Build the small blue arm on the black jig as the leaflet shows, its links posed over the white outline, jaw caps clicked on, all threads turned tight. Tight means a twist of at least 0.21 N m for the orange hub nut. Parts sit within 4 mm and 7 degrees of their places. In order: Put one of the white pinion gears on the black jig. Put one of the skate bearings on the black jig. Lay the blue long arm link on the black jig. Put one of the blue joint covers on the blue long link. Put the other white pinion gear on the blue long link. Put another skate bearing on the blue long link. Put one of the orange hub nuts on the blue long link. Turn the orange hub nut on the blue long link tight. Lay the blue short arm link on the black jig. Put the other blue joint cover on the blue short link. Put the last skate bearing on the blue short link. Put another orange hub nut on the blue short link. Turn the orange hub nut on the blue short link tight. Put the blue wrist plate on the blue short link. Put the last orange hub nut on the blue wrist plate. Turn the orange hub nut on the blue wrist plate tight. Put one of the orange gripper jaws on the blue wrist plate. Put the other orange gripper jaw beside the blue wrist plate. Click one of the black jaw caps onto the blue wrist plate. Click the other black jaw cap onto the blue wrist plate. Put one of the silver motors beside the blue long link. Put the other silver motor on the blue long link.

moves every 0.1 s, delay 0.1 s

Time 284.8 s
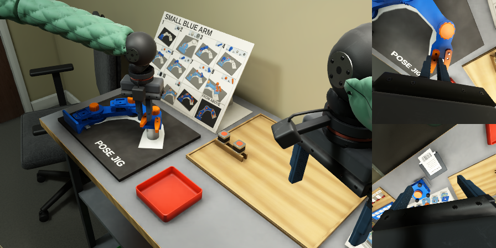C535 R551593332500600500458500591110e574568212 L473643458500600500598500481015e353562490

L499504499
L499504499
L499504499
L499504499e506500501
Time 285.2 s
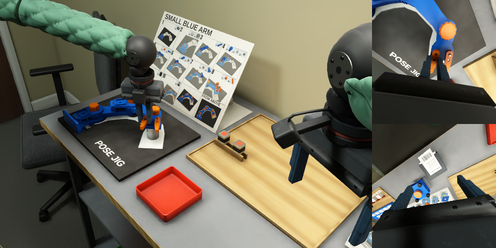C535 R551593332500600500458500591110e574568212 L473646458500600500598500481015e353563491

L499504500500500500500
L499503500
hold
hold
